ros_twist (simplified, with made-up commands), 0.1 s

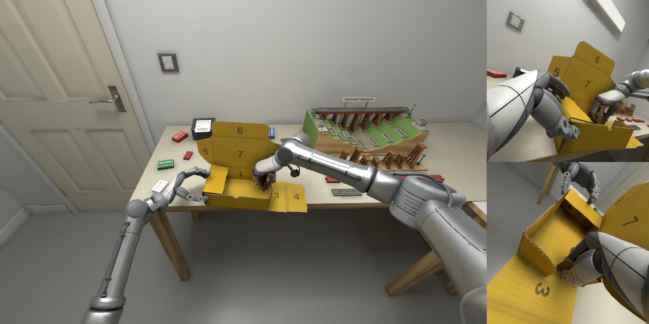R 682 -98 868, 4 -7 -100, 19 98 -6, 0, tips 17 41 134, 24 55 134, 6 55 133, -12 53 130. L 636 123 932, 17 -92 -34, -91 -1 -42, 72, tips 11 -5 134, 25 -94 135, 6 -94 135, -11 -92 131. Base. Camera 134 0 1480, 75 -2 -66, -2 -100 0

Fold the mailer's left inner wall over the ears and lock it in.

right_twist: {linear: {x: 0.000, y: 0.000, z: 0.000}, angular: {x: 0.00, y: 0.00, z: 0.00}}
right_gripper: {position: 0.000}
right_thumb: {thumb_x: 0.000, thumb_y: 0.000, thumb_z: 0.000}
right_index: {index_x: 0.000, index_y: 0.000, index_z: 0.000}
right_middle: {middle_x: 0.000, middle_y: 0.000, middle_z: 0.000}
right_ring: {ring_x: 0.000, ring_y: 0.000, ring_z: 0.000}
left_twist: {linear: {x: -0.005, y: -0.016, z: 0.004}, angular: {x: 0.44, y: -0.02, z: 0.00}}
left_gripper: {position: 0.073}
left_thumb: {thumb_x: 0.000, thumb_y: 0.000, thumb_z: 0.000}
left_index: {index_x: 0.000, index_y: 0.000, index_z: 0.000}
left_middle: {middle_x: 0.000, middle_y: 0.000, middle_z: 0.000}
left_ring: {ring_x: -0.004, ring_y: -0.010, ring_z: 0.008}
cmd_vel: {linear: {x: 0.000, y: 0.000}, angular: {z: 0.00}}
